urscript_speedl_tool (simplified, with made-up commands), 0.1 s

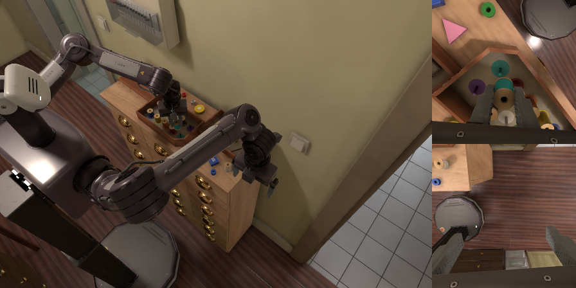R 91 808 409, 0 100 0, 81 0 -59, 110. L -190 983 780, 0 100 0, -100 0 -9, 25. Base. Camera 1087, -2 83 56, 100 2 0

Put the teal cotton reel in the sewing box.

right: speedl(in_tool([0.000, 0.000, 0.000, 0.00, 0.00, 0.00]), a=5)
right: rq_move(0)
left: speedl(in_tool([0.011, -0.013, 0.048, 0.00, 0.02, 0.04]), a=5)
left: rq_move(202)
set_base([0.000, 0.000, 0.00])
